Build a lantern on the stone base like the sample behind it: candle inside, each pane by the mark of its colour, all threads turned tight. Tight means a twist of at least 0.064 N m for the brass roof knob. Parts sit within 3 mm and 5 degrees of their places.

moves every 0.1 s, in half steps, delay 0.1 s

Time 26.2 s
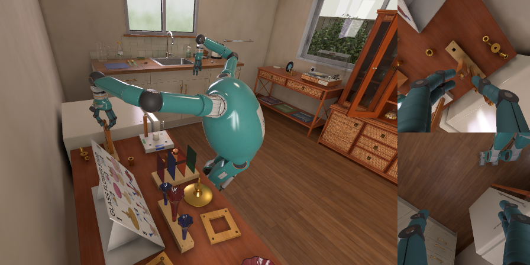C530 R509601669501600500472500404126t500425646i512574647m488574647e576573682 L392634485500600500404500527029t500523646i512477647m488477646e458581451

L500528500
L500530500
L498528501
L500522500
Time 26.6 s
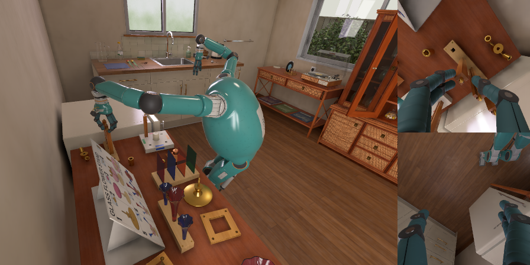C530 R509601669501600500472500404126t500425646i512574647m488574647e576573682 L392640485500600500404500526029t500523646i512477647m488477646e458583450

L500516500
hold
hold
hold
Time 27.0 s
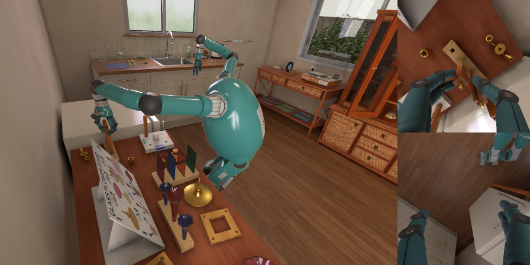C530 R509601669501600500472500404126t500425646i512574647m488574647e576573682 L392642485500600500404500526029t500523646i512477647m488477646e458584450

Lt500495500i500505500m500504500
hold
Lt500495500i500505500
Lt500495500i500505500m500504500
Lt500495500i500505500m500504501
Lt500495500i500505500
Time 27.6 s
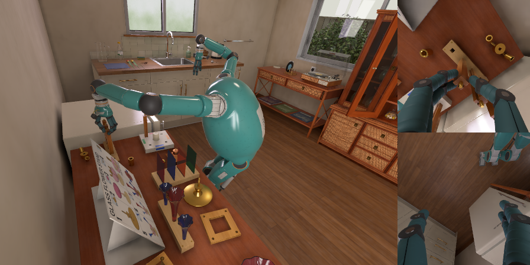C530 R509601669501600500472500404126t500425646i512574647m488574647e576573682 L392642485500600500404500526019t500518646i512482647m488481646e458584450

Lt500497499i500502499m500501500
Lt500493497i500506498m500504498
Lt500488494i500509496m500508496
Lt500487494i500511496m500509496
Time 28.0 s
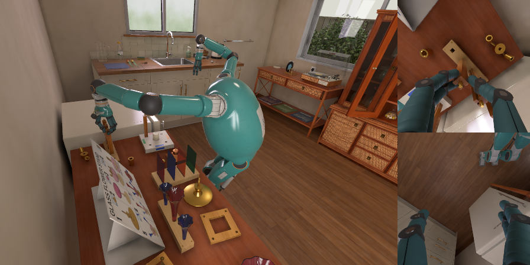C530 R509601669501600500472500404126t500425646i512574647m488574647e576573682 L392642485500600500404500526015t500516646i512484647m488482647e458584450

Lt500487495i500512496m500510497
Li500510496
Li500507498m500511497
Li500506498m500511496
hold
Lt500495498i500503499m500506498
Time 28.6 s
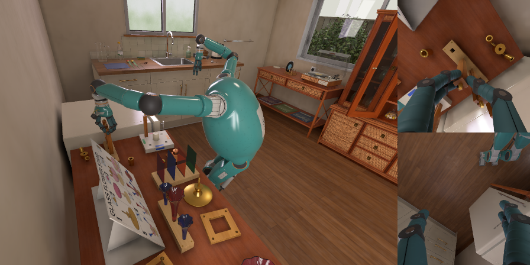C530 R509601669501600500472500404126t500425646i512574647m488574647e576573682 L392642485500600500403500526012t500514645i512487646m488483646e458584450

Lt500500499i500500499m500500501
Lt500501500i500499500m500498500
Lt500502500i500497500m500497500
Lt500503500i500496500m500496499
Lt500508500i500492500m500494499
Lt500508500i500492500m500494500
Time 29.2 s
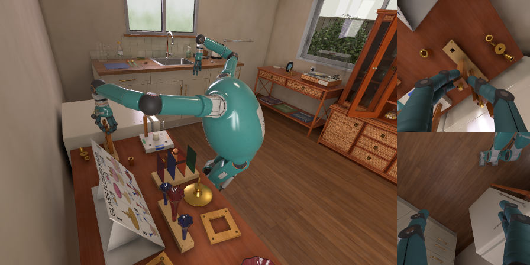C530 R509601669501600500472500404126t500425646i512574647m488574647e576573682 L392642485500600500404500526018t500517645i512484646m488479646e458584450

Lm500498500
Lm500501500
Lm500502500
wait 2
L500502500500508500500i500500501
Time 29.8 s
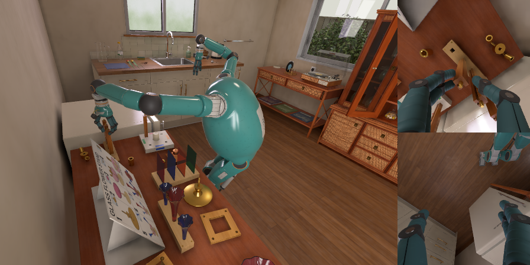C530 R509601669501600500472500404126t500425646i512574647m488574647e576573682 L392642485500600500404500526030t500524645i512477646m488477646e458584450

L501502502500518500500
L501502502498520501500
L501500502498518501500
L500500500500510500500
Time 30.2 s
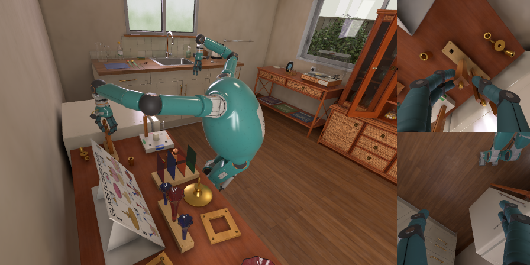C530 R509601669501600500472500404126t500425646i512574647m488574647e576573682 L392643485500600500407500536030t500524645i512477647m488477646e458585450

L500500500
hold
hold
Lt500496500i500506499m500504500
Li500506499
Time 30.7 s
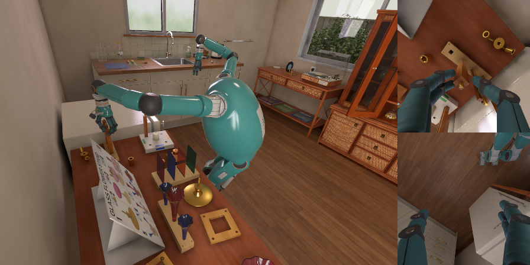C530 R509601669501600500472500404126t500425646i512574647m488574647e576573682 L392643485500600500408500540030t500524645i512477647m488477646e458585450

Li500505500m500504500
Lt500496500i500504500m500504500
Lt500496500i500504500m500504500
Lt500496500i500505500m500504500
Lt500501500i500505500m500504500
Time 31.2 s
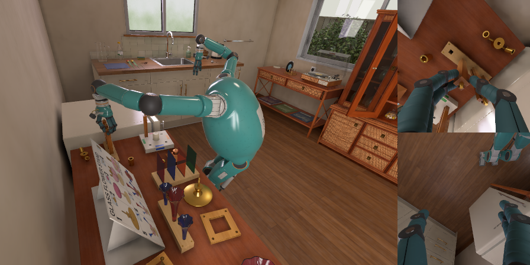C530 R509601669501600500472500404126t500425646i512574647m488574647e576573682 L392643485500600500408500540018t500518645i512484647m488483646e458585450

Lt500498500i500501500m500501500
Lt500493497i500504498m500504498
Lt500487495i500506497m500507497
Lt500487495i500509496m500508497
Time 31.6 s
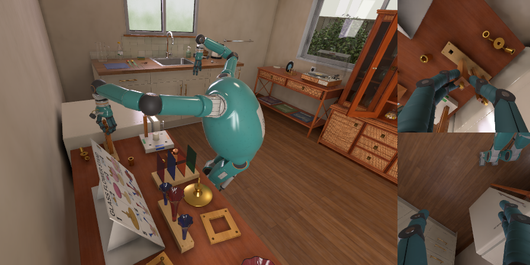C530 R509601669501600500472500404126t500425646i512574647m488574647e576573682 L392643485500600500408500540016t500518645i512485647m488484646e458585450

Lm500508497
Lm500509497
Li500509497
hold
L500490500
L500476500
L504456502
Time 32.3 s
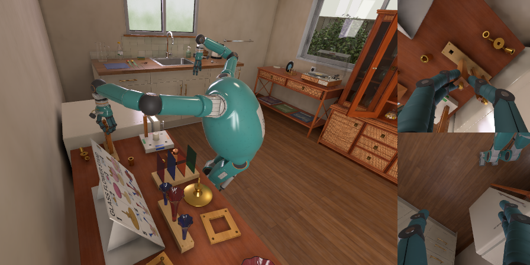C530 R509601669501600500472500404126t500425646i512574647m488574647e576573682 L392641485500600500408500540014t500516645i512486646m488484646e458584450

L512434506
L535430516
L567444532499498498500
L594466544499496498500
